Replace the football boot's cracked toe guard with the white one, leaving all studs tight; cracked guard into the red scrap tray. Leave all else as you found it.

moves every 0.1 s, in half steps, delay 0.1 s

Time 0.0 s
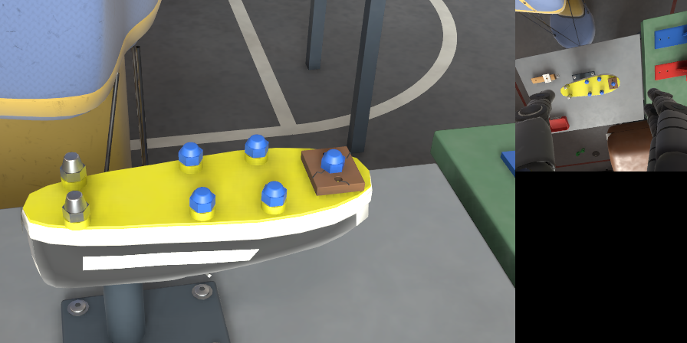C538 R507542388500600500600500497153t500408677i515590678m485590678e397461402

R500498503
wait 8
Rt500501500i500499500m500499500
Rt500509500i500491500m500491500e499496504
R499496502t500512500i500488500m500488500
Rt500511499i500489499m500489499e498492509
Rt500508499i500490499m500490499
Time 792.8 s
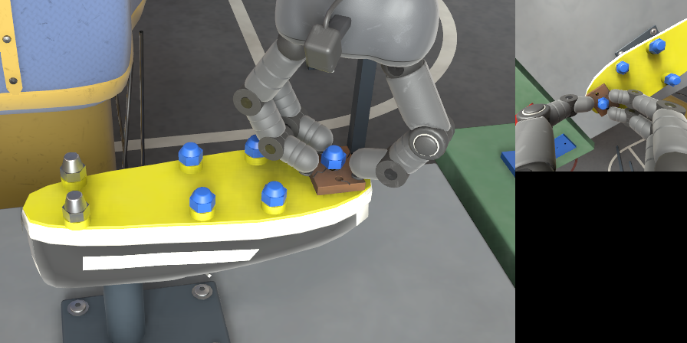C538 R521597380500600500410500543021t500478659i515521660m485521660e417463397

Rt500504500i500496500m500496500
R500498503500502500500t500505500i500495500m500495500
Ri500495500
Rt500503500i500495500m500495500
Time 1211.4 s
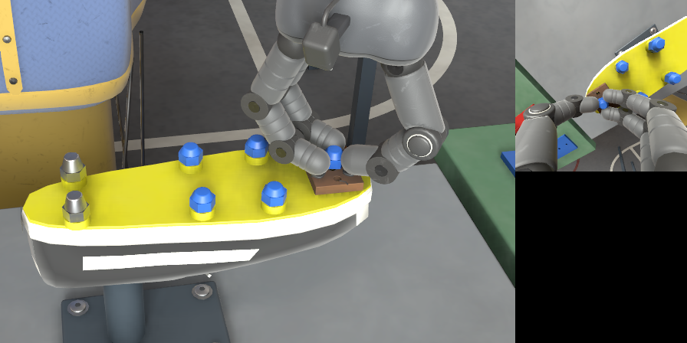C538 R521597381500600500410500544004t500485659i515512660m485511660e417463397

Rt500500499i500500501m500500501
Rt500498500i500502500m500502500
Rt500497500i500503500m500503500
Rt500496500i500505500m500504500
Rt500494500i500508500m500509500
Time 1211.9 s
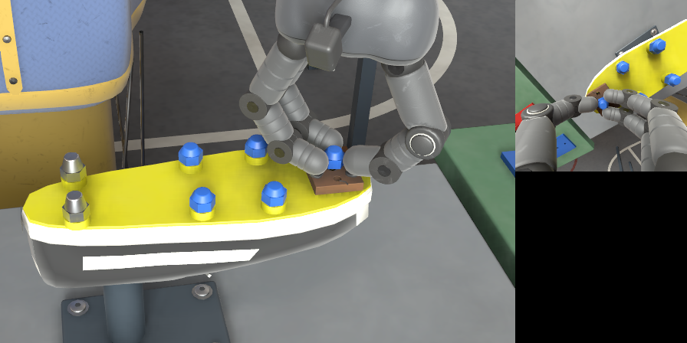C538 R521597381500600500410500543008t500483658i515514660m485513661e417463397

Rt500496500m500509499
Ri500504500
Rm500502500
Rm500499500
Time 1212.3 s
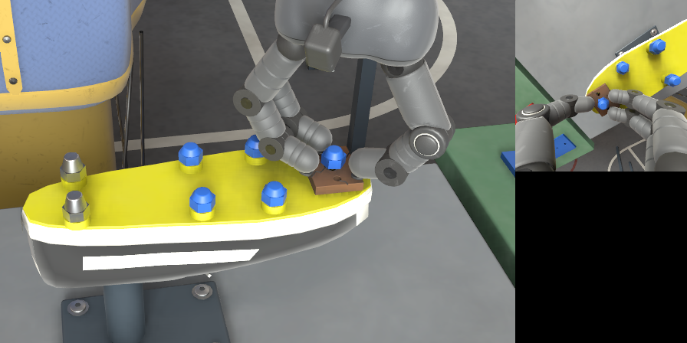C538 R521597380500600500410500543020t500478658i515520660m485521660e417463397

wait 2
R500498503500504500500
R500498503500506500500t500505500i500495500m500495500
hold
Ri500495500m500495500
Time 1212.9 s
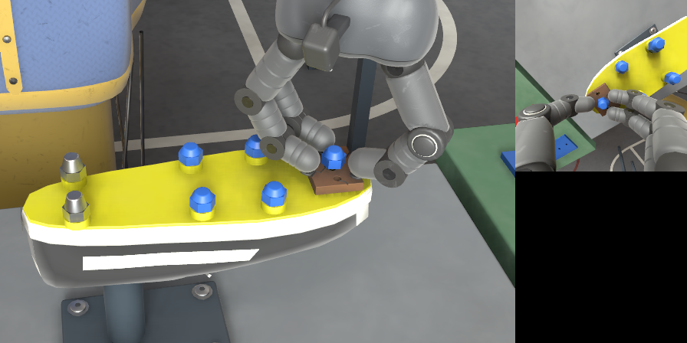C538 R521597381500600500411500545016t500480658i515518660m485519660e417464397

Rt500503500i500495500m500495500
Rt500503500i500495500m500495500
Rt500503500i500495500m500495500
Rt500499500i500498500m500495500
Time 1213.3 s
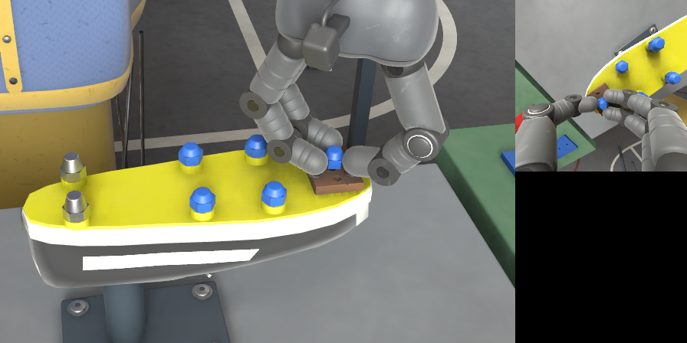C538 R521597381500600500411500545005t500484659i515512661m485512661e417464397

Ri500501500m500495500
R500498503500498500500t500500499i500499499m500499499
R500498503500496500500t500503499i500497499m500499499
R500498503500496500500t500505498i500496498m500497498
Rt500502499i500498499m500498499
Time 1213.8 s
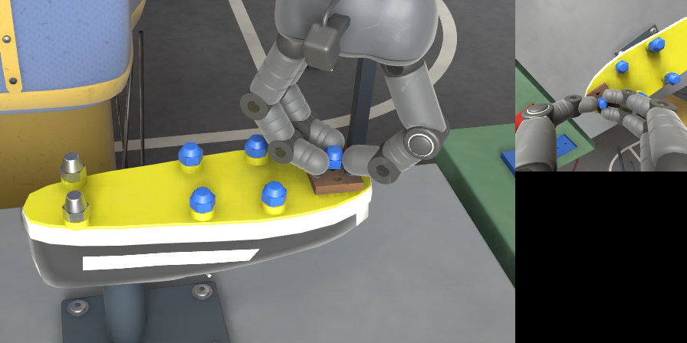C538 R521597381500600500410500544005t500484658i515512660m485511660e417463397

R499498502500498500500t500499500i500501500m500500501
Rt500497500i500503500m500502500
Rt500496500i500504500m500503500
Rt500495500i500505500m500505500
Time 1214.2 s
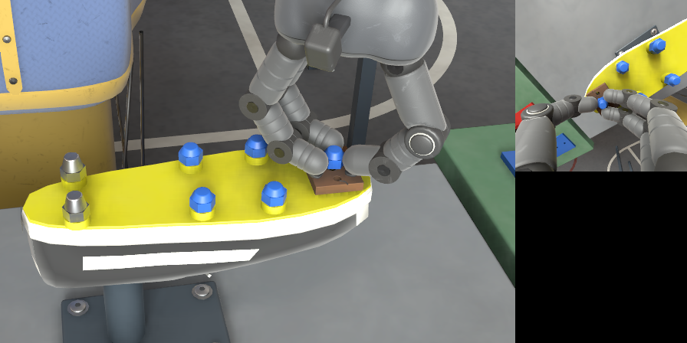C538 R521597381500600500410500543009t500482658i515514660m485512660e417463397

Rt500494500i500507500m500510500
Rt500497500m500508500
Rm500505500
Rm500501500
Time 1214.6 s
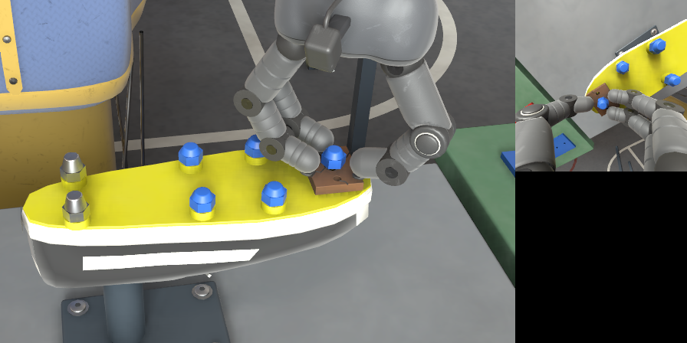C538 R521597381500600500410500543021t500477658i515520660m485521661e417463397

Rt500501500
hold
R500498503500502500500
R502498501500504500500
R500498500500506500500t500505501i500495500m500494500
R499498502t500505501
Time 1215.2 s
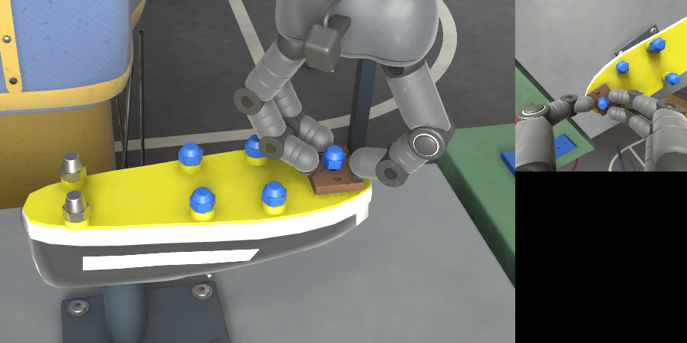C538 R521597381500600500410500545020t500478658i515521660m485521661e417464396

Rt500504500i500495500m500494500
Rt500504500i500495500m500494500
Ri500495500m500494500
Rt500503500i500495500m500494500
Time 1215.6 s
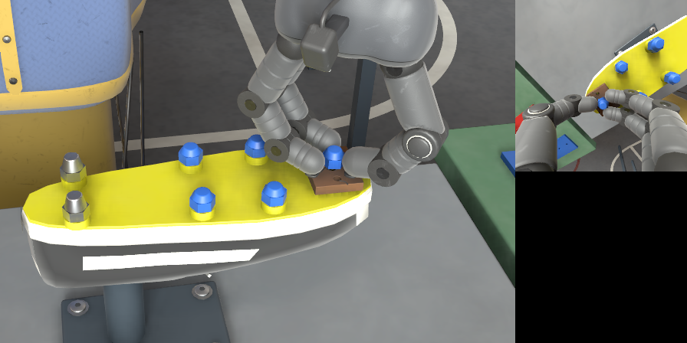C538 R521597381500600500411500546008t500484659i515514660m485513661e417464396

Rt500498499i500495500m500494499
Rt500500499i500499500m500498499
R502498501498498499500t500503498i500499499m500498498
R502498501498496499500t500506497i500498498m500497497
R500498503500496500500m500495497
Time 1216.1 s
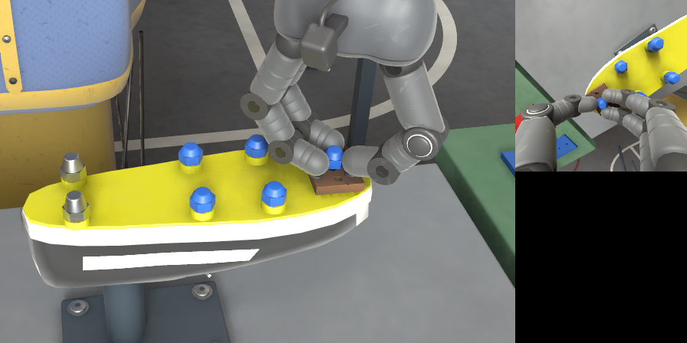C538 R521597381500600500411500545005t500484659i515511661m485511661e416464396

R500498503500496500500t500502499i500498499m500497499
Rt500499500i500500501m500500501
Rt500497501i500502501m500502501
Rt500496500i500503500m500503500
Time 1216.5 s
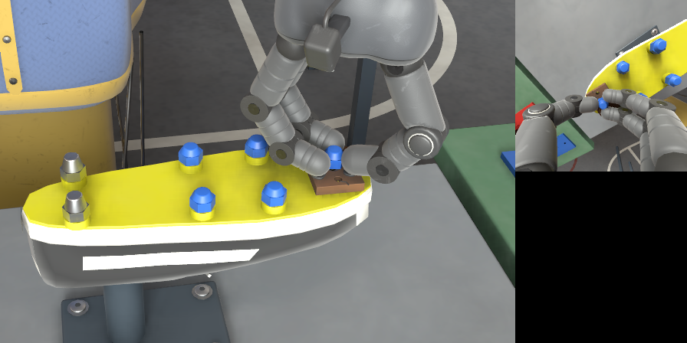C538 R521597381501600500410501543004t500485658i515511660m485511661e416463397

Rt500496500i500504500m500505500
Rt500494500i500509500m500510500
Rt500497500i500509499m500510499
R499498502i500505499m500508499
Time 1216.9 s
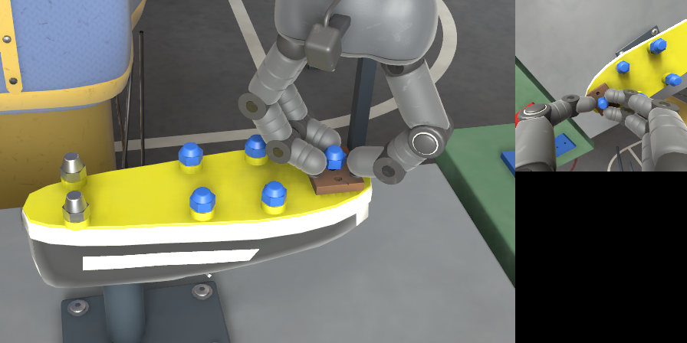C538 R521597381501600500410501543014t500479659i515516661m485516661e416463397

Rm500503499
Rm500499500
hold
R499498502500502500500m500498500
R499498502500506500500
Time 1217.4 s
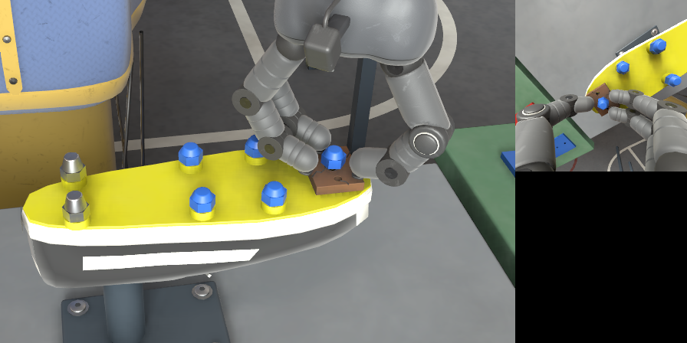C538 R521597381501600500410501543021t500478659i515521660m485522660e416463397

R499498502500506500500t500505500i500495500m500495500
hold
R500496503500502500500i500495500m500495500
Rt500503500i500495500m500495500
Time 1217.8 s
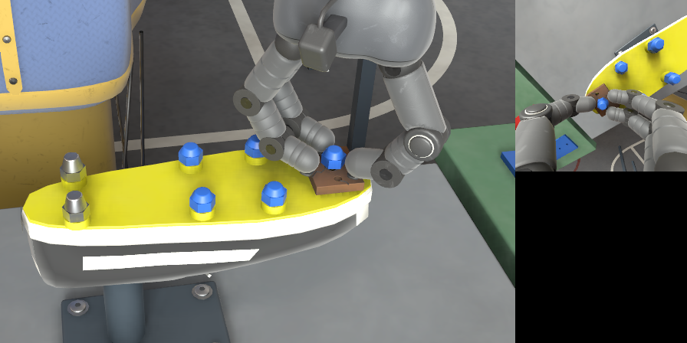C538 R520597380500600500411501546014t500481659i515518660m485518660e416464396

Rt500503500i500495500m500495500
Rt500503500i500495500m500495500
Rt500498500i500495500m500495500
Ri500495500m500501500
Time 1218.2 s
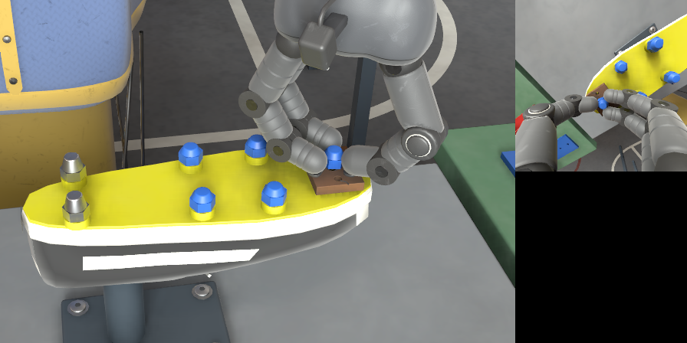C538 R521597381500600500411500546006t500484659i515512660m485513660e416464396

R499500502500496500500t500500499i500498500m500499500
Rt500503499i500499499m500498499
R502498501499496502500t500505498i500499498m500496498
R502498501499496502500i500500499m500498499
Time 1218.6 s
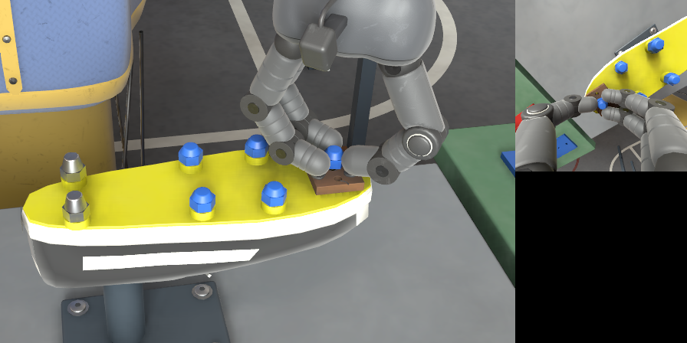C538 R520597381500600500410500544005t500484658i515510660m485512660e416464396

Rt500500499i500503499m500502499
Rt500495500i500508500m500507500
Rt500493500i500509500m500508500
Rt500494501i500508501m500508501
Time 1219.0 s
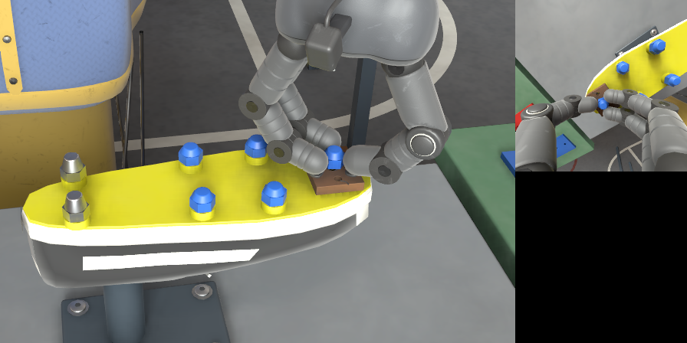C538 R521597380500600500410500543014t500481658i515517660m485517660e417463397

Rm500504500
Rt500499500i500501500m500501500
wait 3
R500498503500502500500
R499498504500504500500t500505500i500496500m500496500
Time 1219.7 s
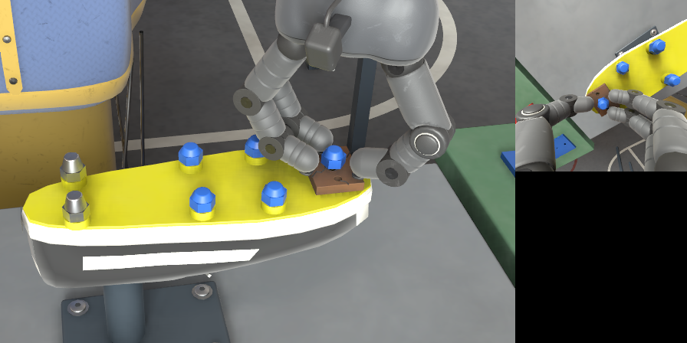C538 R521597380500600500410500543021t500478658i515520660m485521660e417463397

R499498504500504500500i500495500m500495500
Rt500505500i500495500m500495500
Rt500503500i500495500m500495500
Rt500503500i500495500m500495500
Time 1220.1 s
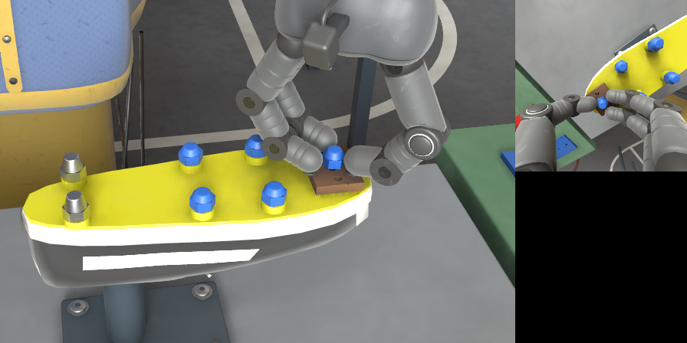C538 R521597381500600500411500545012t500482658i515516660m485516660e417464396

Rt500503500i500495500m500495500
R499498502t500498500i500495500m500495500
Ri500501500m500495500
Rt500501499i500499499m500499499
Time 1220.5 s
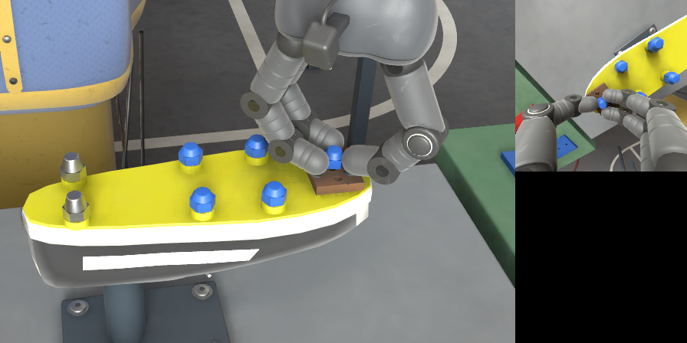C538 R520597381500600500411500545006t500483659i515511661m485511661e417464396

Rt500504498i500498498m500498498
R502498501500498500500
R502498501500496500500
Rt500503499i500497499m500497498
R499498502500498500500t500501499i500499499m500498499
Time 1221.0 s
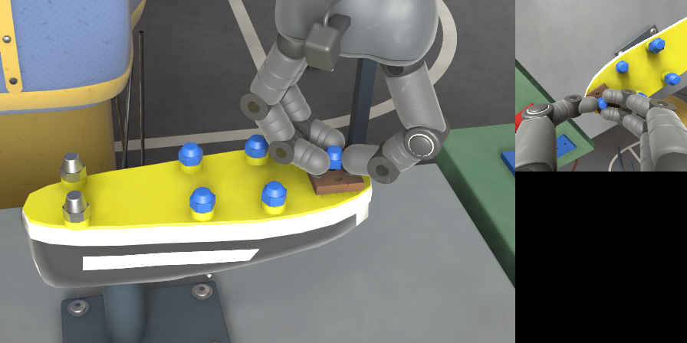C538 R521597381500600500410500544004t500484658i515511660m485511660e417464397

Rt500499500i500500501m500500501
Rt500498500i500502500m500502500
Rt500497500i500503500m500503500
Rt500496500i500505500m500504500
Rt500495500i500508500m500509500
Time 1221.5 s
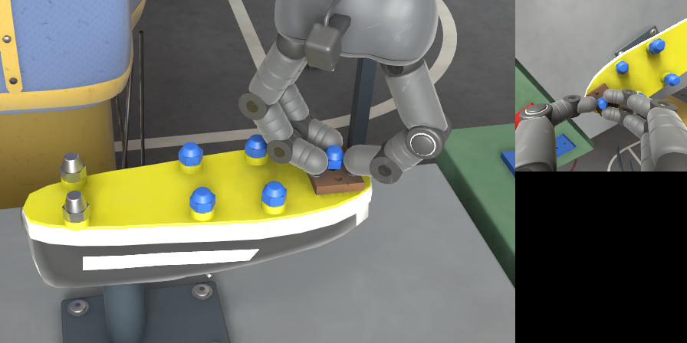C538 R520597381500600500410500543009t500482658i515513660m485513660e417463397

Rt500497500m500510499
Rm500506499
Rm500502500
hold
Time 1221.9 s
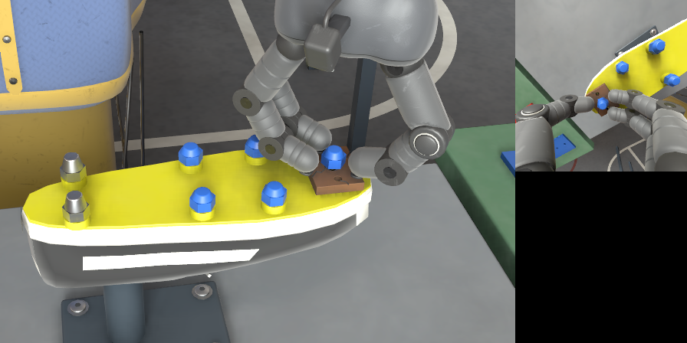C538 R520597381500600500410500543021t500478658i515520660m485521660e417464397

hold
R500498503500502500500t500500501m500499500
R500496503500504500500t500504501i500496500m500496500
R500496503500504500500t500505500i500495500m500495500
R500498503t500505500m500495500
Rt500504500i500495500m500495500
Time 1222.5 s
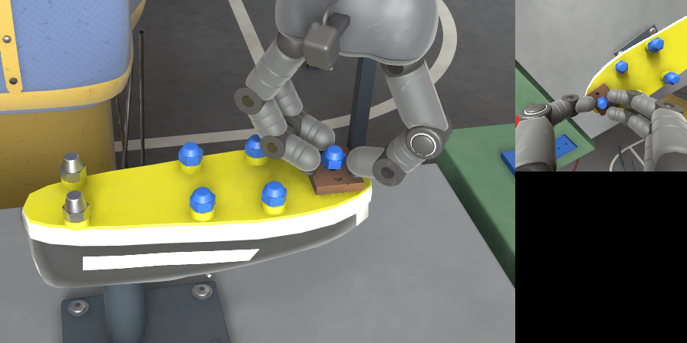C538 R521597381500600500411500545015t500481659i515518660m485518660e417464396

Rt500503500i500495500m500495500
Rt500499500i500495500m500495500
Rt500498500i500495500m500495500
Ri500501500m500495500
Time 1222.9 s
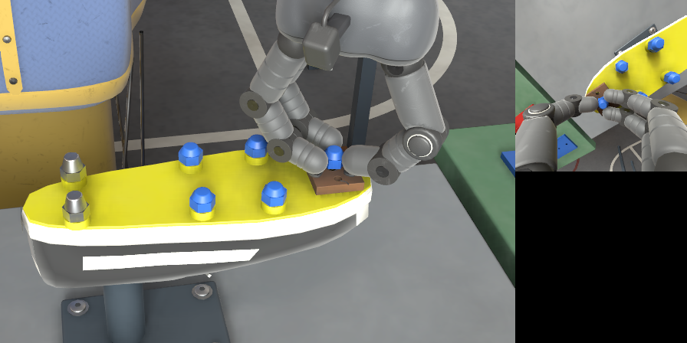C538 R520597381500600500411500545006t500483659i515511661m485511660e417464396

Rm500495500
R502498501498498499500t500502499i500498499m500499499
R502498501500496500500t500504498i500496498m500499498
R500498500500496500500t500504498
Rt500501499i500499499m500501499
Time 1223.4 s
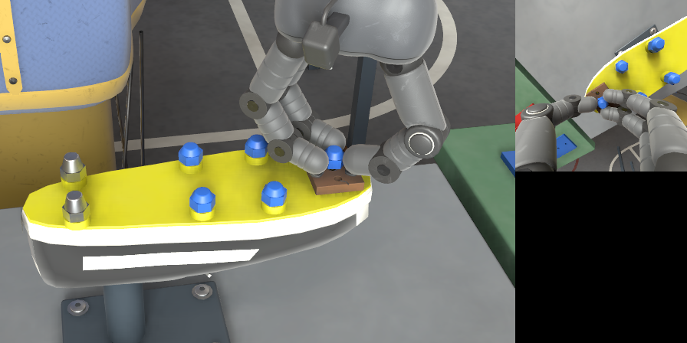C538 R521597381500600500410500543005t500484658i515512660m485510660e417464396

Rt500497500i500505500m500506500
Rt500494501i500509500m500509500
Rt500494501i500509500m500509500
Rm500507500
